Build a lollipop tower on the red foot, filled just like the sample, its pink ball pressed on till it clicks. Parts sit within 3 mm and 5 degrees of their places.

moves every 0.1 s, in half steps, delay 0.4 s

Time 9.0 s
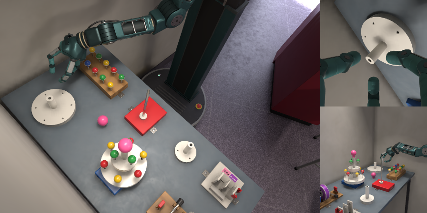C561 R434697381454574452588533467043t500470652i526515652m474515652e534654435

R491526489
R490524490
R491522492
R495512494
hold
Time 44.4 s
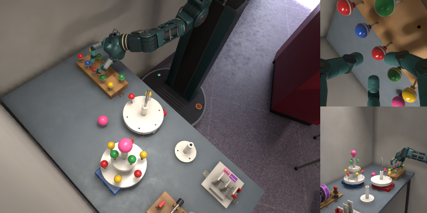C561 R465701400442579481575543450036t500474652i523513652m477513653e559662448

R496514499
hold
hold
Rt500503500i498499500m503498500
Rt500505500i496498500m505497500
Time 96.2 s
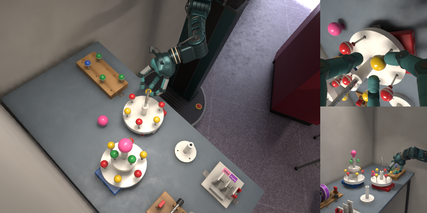C561 R518695373463585463592538493036t500474652i523513653m477513652e565662458

R501500498
hold
hold
R499500497
hold
R500500500
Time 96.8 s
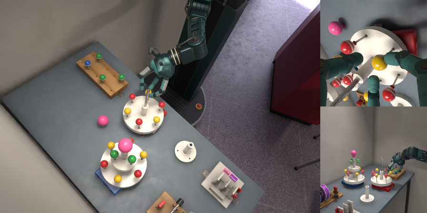C561 R518695372463585463592538493036t500474652i523513653m477513652e565662457

R504494505
R508488510
R511476515
R513470516
R509480511
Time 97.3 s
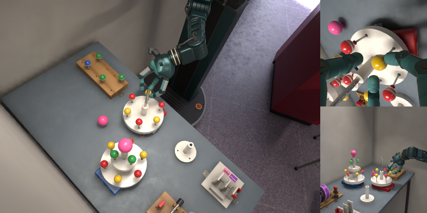C561 R518694372463585463592538493036t500474652i523513653m477513652e565662457

hold
hold
hold
hold
R493486500498500499500
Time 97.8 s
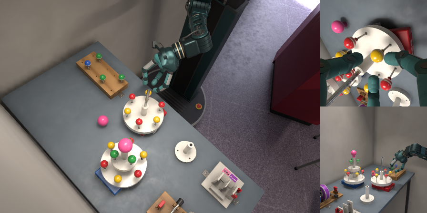C561 R520689375463585463592538493036t500474652i523513653m477513652e565662459

R482476498497496498500
R460482495497490493500
R438494492498486489500
R417500480497482483500
R407498466496480478500
R419494442498480474500
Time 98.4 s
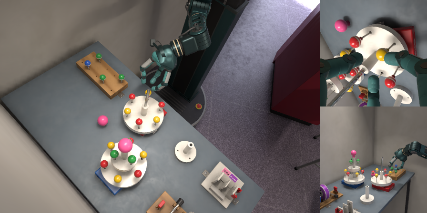C561 R516686374466585460594535496036t500474652i523513653m477513652e566662458

R443494420501480474500
R473496404504478476500
R495498397506476480500
R509502402507476486500
R516506416507480490500
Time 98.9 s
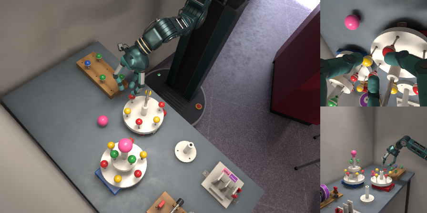C561 R496685361493589455598515513036t500474652i523513653m477513652e554660439

R521518441503486495500
R519528465501492498500
R516530480
R512528489
R512526493
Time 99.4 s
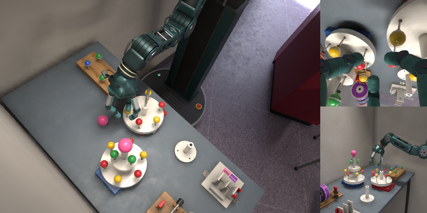C561 R499687338513591461595501532036t500474652i523513653m477513652e543652419

R511524495
R507514497
hold
hold
hold
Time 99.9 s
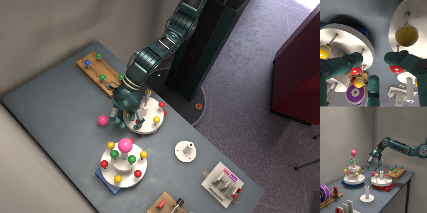C561 R502695334513591462594500534036t500474652i523513653m477513652e544652419

R503500499
R506502499
R507502497
R507500497
hold
R503500499
R503500499
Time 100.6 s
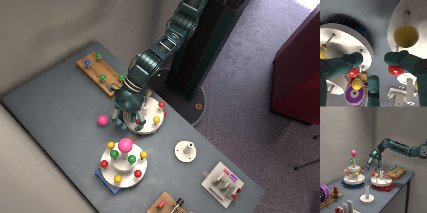C561 R503696334513591461594501533036t500474652i523513653m477513652e545653419

R503500499
R503500499
R500498500
R496492502
R491486503
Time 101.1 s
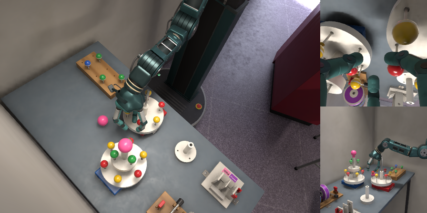C561 R504696334513591461594501534036t500474652i523513653m477513652e546653419

R485476507
R483468510
R488478507
hold
hold
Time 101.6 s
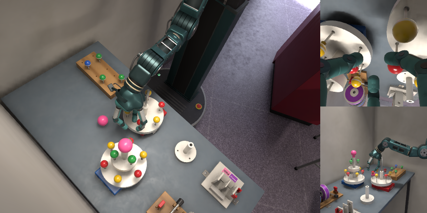C561 R503694334513591461594501533036t500474652i523513653m477513652e545652419

hold
R510486492497498501500t500498500i501501500m498501500
R521472483494496501500
R542464471489494502500
R559466456484492506500
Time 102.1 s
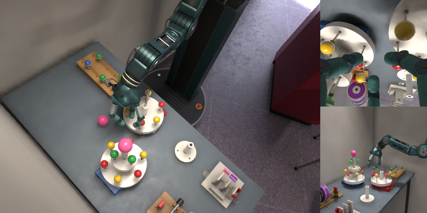C561 R501690335513591461594501533036t500474652i523513653m477513652e544652419

R577482448480490508500
R588502446480488508500
R592520454480488508500
R593534467482488509500
R596540488483488510500
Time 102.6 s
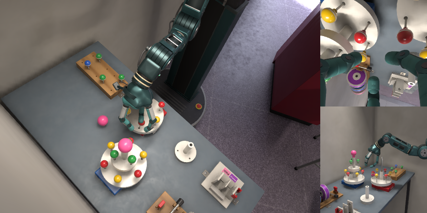C561 R514682326512587452592509539040t500472652i524514653m475514652e549653418

R598540509483490510500
R596536527486490510500
R590532535489492509500
R574526534490494508500
R556524528491494506500
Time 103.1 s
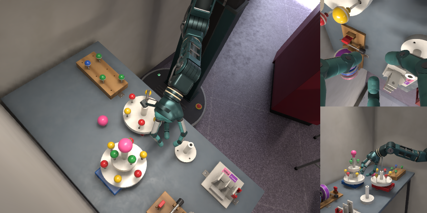C561 R540691319510579439586524546040t500472652i524514653m475514652e560658427

R533524513
R515528496
R505528486
R503528485
R503524485
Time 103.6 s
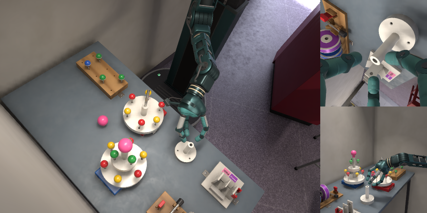C561 R558698327509574434581534548040t500472652i524514653m475514652e565661439

R501520488
R502512494
hold
R500500500
hold
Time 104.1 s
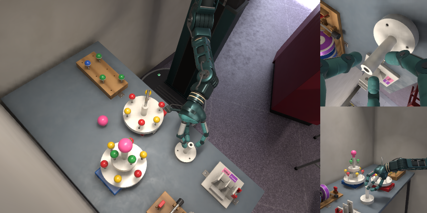C561 R559705323509574434581533548040t500472652i524514653m475514652e565660435

Rt500502500i497498500m502499500
Rt500504500i495497500m504497500
Rt500504500
Rt500504500i495497500m504497500
Rt500504500i495497500m504497500
Rt500504500i495497500m504497500
Rt500504501i495497500m505497500
Rt500499500i495497500m502499500
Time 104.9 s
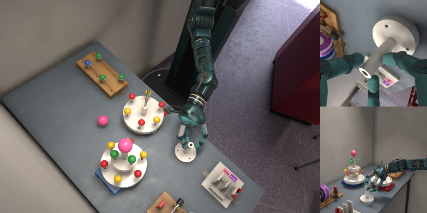C561 R559705323509574434581533548031t500476652i520511653m479512652e565660435

Rt500501499i498499499
Rt500505498i495497497m506497497
Rt500509497i492495495m510494495
Rt500510496i490494494m512493493
R498498499t500507497i493496497m510494495
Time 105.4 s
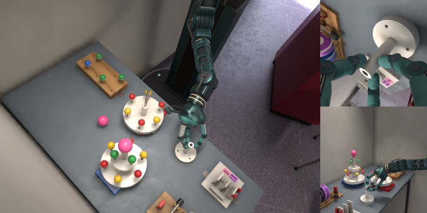C561 R559705323509574434581533548022t500478653i514508654m482510653e565660435

R497492498506500502500t500506498i497498499m508495496
R498484496512500503500m508495496
R497474493518500502500m508494496
R499470494522500503500t500507497i500499500m507494497
R498462496521500502500i499499499m508494496
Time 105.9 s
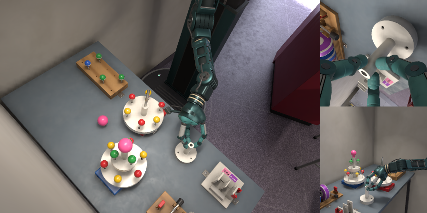C561 R559705323509575434581533549017t500481652i510506651m484509652e565660434

R494456501513500502500t500508496i498499499m508493495
R478446511506506502500t500509495i497498498m510492494
R463438523503512499500m510491494
R450426531500516500500t500509496m509491495
R445418535500518500500i498498499m509491495
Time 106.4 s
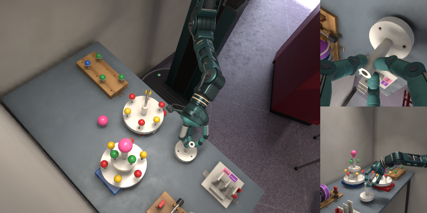C561 R558697322507585448580527553016t500481652i509505651m484509652e566658427

R445416535500520500500i499498500m509491495
R447414534500520500500m509490494
R451412537500520500500i499499499m509490494
R455410537500520500500m509490494
R459408539502520501500i500499499m508490494
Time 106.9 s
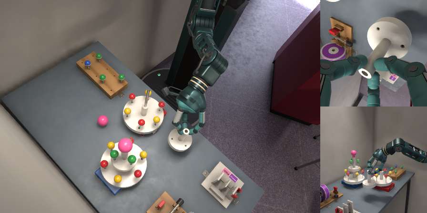C561 R546678329500586448586526543015t500481652i509505650m485509652e563658427

R460406541502520501500i500499500m508490495
R460412545500522500500i500499500m508490494
R455420549500526500500t499510496i501499501m508490495
R445438552502530501500t499510496i501499501m508489495
R440460553502530501500t499510496i501499500m508489495
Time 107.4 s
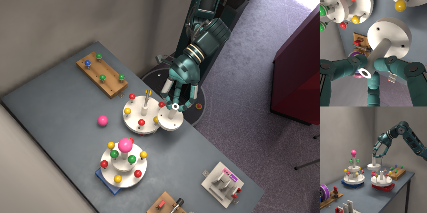C561 R534654340491586449593526526015t500480652i509505650m485509652e560655419

R447486542500524500500t499510496i501499500m508489495
R461506529500516500500t499510496i501499500m508489495
R480522515502510501500t499510496i500499500m508489494
R494526505t499509496i500498500m508489494
R500518500t499510496i500498500m508489494
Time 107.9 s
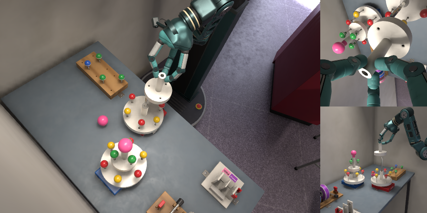C561 R520638353479586453597526503015t500481652i509505651m485509652e555651412

Rt499510496i500498500m508489495
Ri500498500m508489495
Rt499510495i501498499m508489494
Rt499510495i501498499m508489494
R503502502496500502500t499510495i501498500m508489494
